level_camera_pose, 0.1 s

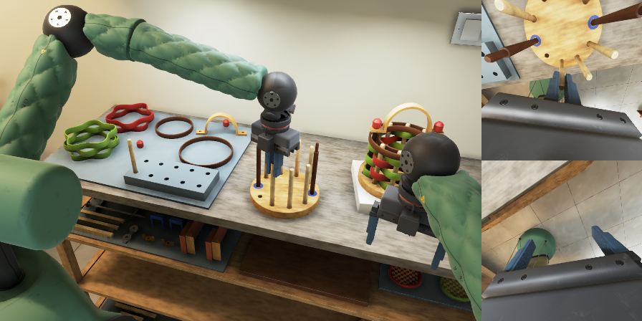R 301 580 540, 0 100 0, 85 0 -53, 110. L 73 582 805, 0 100 0, 74 0 -67, 11. Camera 718, -1 57 82, 100 1 0
R575645385500600500585500447110 L518645451500600500574500433011

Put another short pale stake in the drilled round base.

L518647451500600500574500433000
